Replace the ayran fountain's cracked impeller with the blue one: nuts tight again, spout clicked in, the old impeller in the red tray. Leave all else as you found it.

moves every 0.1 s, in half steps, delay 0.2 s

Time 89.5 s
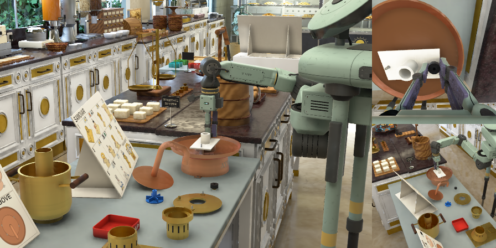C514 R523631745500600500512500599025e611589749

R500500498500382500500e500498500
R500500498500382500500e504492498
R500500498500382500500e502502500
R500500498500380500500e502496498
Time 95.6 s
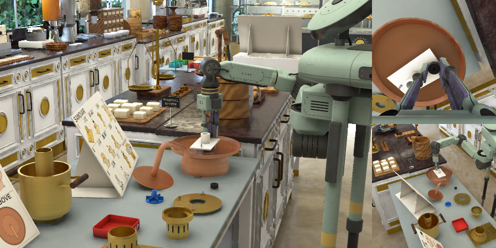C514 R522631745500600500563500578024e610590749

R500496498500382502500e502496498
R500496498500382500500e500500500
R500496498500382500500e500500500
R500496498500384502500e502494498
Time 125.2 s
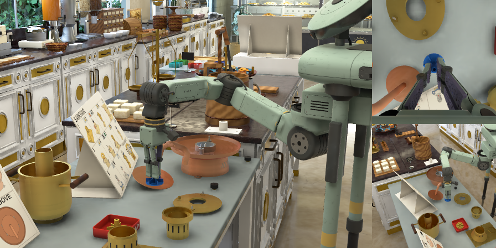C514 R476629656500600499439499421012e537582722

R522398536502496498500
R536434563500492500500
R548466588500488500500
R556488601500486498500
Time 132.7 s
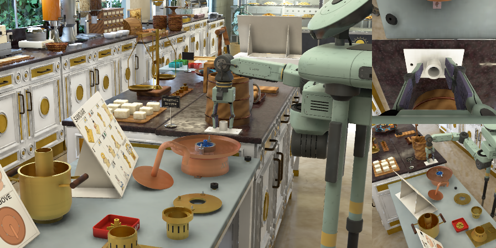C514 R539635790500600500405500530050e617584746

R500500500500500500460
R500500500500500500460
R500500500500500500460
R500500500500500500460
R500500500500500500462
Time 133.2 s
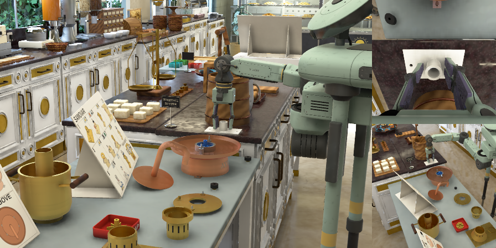C514 R539635790500600500405500530042e617584746

hold
hold
hold
hold
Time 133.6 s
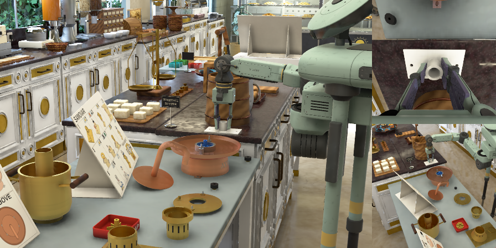C514 R539635790500600500405500530032e617584746

hold
R500470500
R500438498500498500500
R495418486500488500500
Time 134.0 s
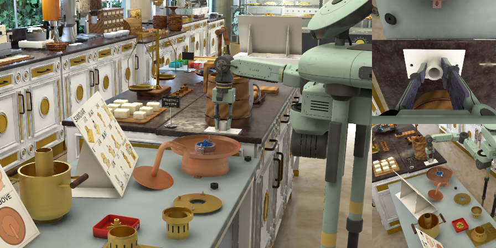C514 R539633790500600500405500530032e616583746

R489422471500476500500
R478454442500456500500
R470488416500438498500
R467504407500428498500
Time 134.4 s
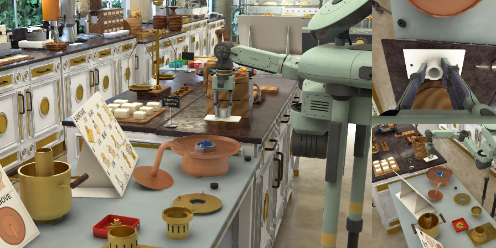C514 R537618785500600500401500517032e615577744

R467506405498426500500
R467506405496426500500
R467504403498426500500
R467504403498426500500e479508508
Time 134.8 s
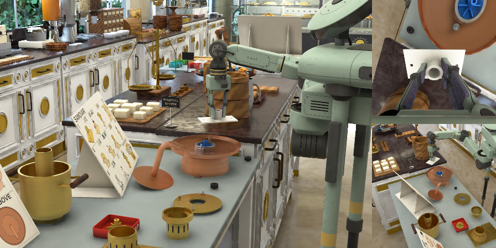C514 R530618765500600501407500463032e615579745

R467504403498426500500e473508509
R467506405498426500500e465510509
R469508410498432500500e461514510
R478520436498452500500
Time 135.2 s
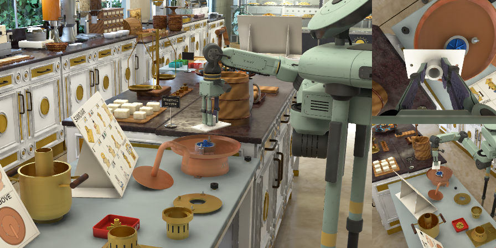C514 R523619743500600500441500419032e609581747

R486530463498472500500
R495522484498488500500
hold
hold
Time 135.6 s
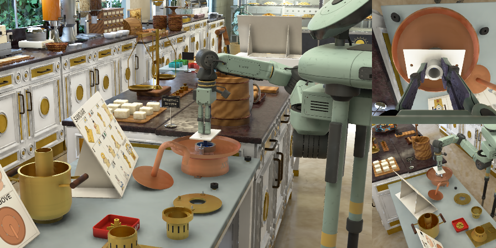C514 R518624731500600500470500405032e604585748

hold
hold
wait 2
R500508502502500500500
R500514502
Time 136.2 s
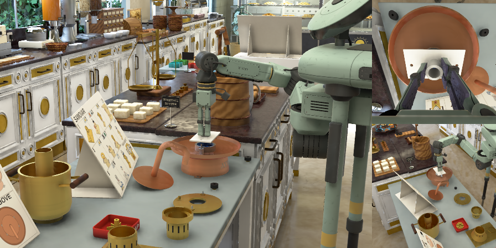C514 R518624731500600499470499405032e604585748

R500516502
R500516500
R500510500
hold
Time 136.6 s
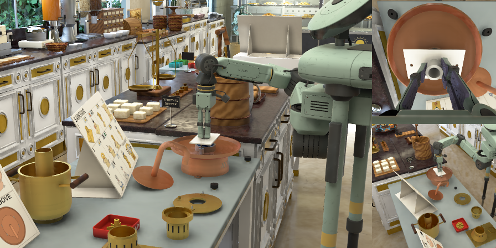C514 R518628732500600500470500405032e605586749

hold
R500512500
R500522500
R500516500
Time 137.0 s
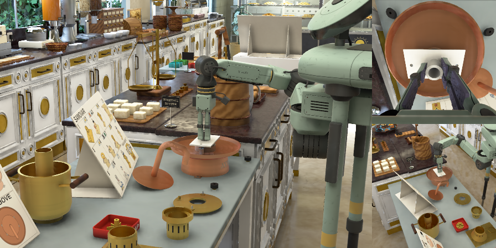C514 R518629732500600500470500405032e605587749

hold
hold
R500502500500498500513
hold
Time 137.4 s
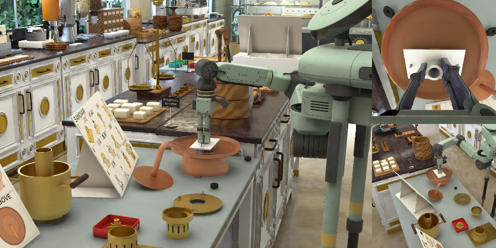C514 R518631732500600500470500405032e605588749

R500502500500500500500
hold
hold
hold
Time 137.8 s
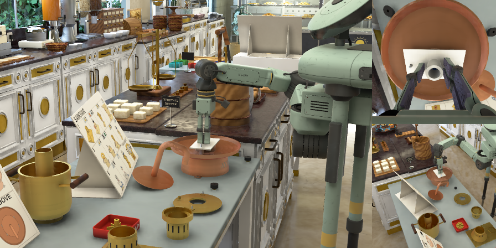C514 R518631732500600500471500404045e605588749

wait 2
R500470500500494500500
R501444494500484500495
R504444459500476500500
R507462421500470500500
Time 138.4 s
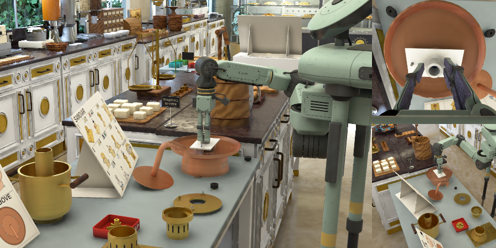C514 R519624730500600500478500402043e604586749

R510478395500468500500e477478494
R511494382500468500500e469480495
R511502378500470498500e459482494
R513506378498468498500e449486493
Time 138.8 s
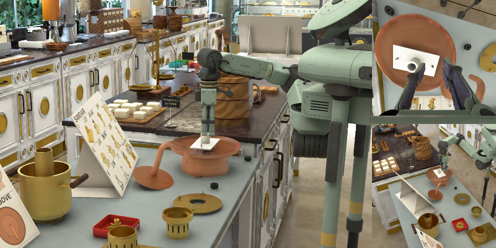C514 R521620710499600501499501400040e599582747

R511520382498466500500e443492493
R510542399498464500500e441502496
R508572433498466498500
R503594466498468498500
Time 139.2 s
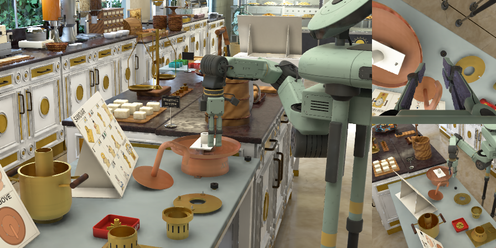C514 R523626683500600501528501404040e587579746

R501586488498474500500
R502560498498484500500
R502530500498492500500
R500510500
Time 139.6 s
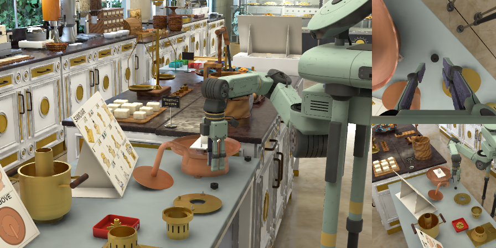C514 R524642681500600501543500410040e582589749

hold
hold
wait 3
R500522500
R502542502e502512504
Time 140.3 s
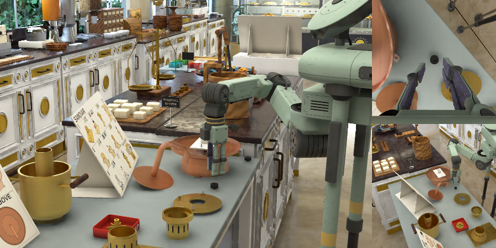C514 R524643681500600500544500410040e582590749

R502548502
R502542502
R500536500
R500530500
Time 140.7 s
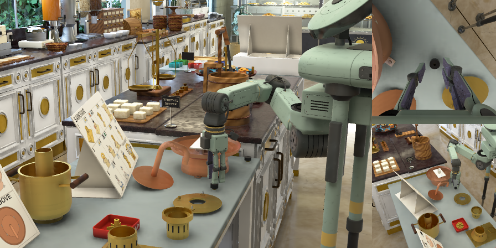C514 R524652681501600500544500410040e582593750

R500516498
hold
R500500500
R500500500500500502460
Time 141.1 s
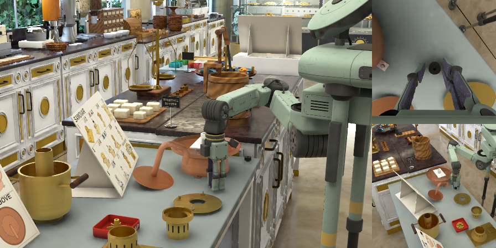C514 R524657681500600500544500410040e581595750

hold
hold
hold
hold
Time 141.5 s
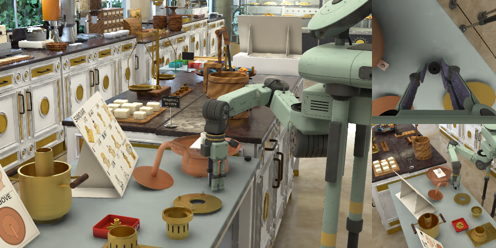C514 R524657681500600500544500410026e582595750

hold
hold
hold
hold
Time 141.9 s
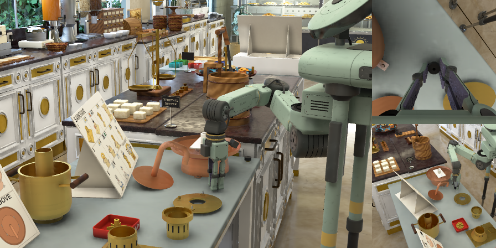C514 R524657681500600500544500410025e582595750

hold
R500474500500504500500
R500444500500508500500
R500416502500510498500
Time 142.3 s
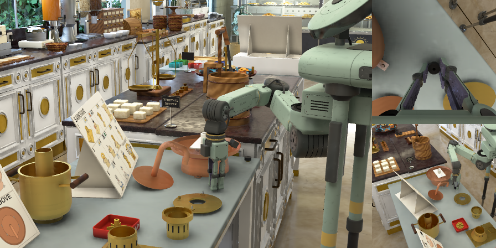C514 R524654681499600500543500410025e582594750

R500396504500512498500
R497390510500514500500e515448485
R494392523500514500500e519452484
R487418553500516498500e527474493
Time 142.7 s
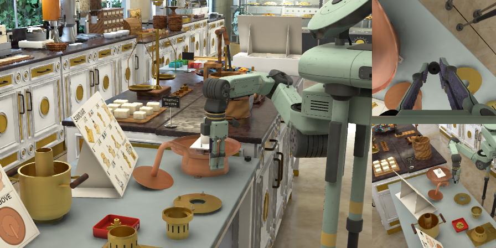C514 R524633682499600500535501406025e585584748

R478448584500516498500e532496501
R472472605500516500500e535510507
R470492607502514500500
R472504605502512500500
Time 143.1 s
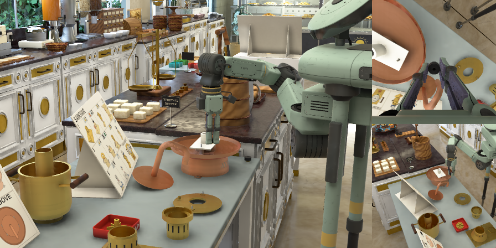C514 R519620698500600499523499403025e592582748

R475512595502512500500
R484526562502510502500
R494538525502508502500
R499528508
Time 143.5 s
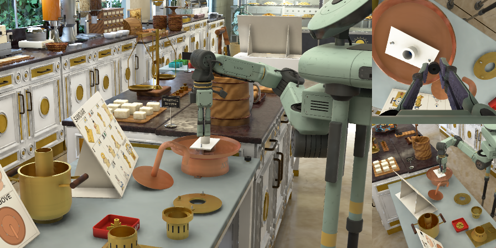C514 R514623718500600499514499401025e595587749

hold
hold
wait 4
R500510498
R500516498
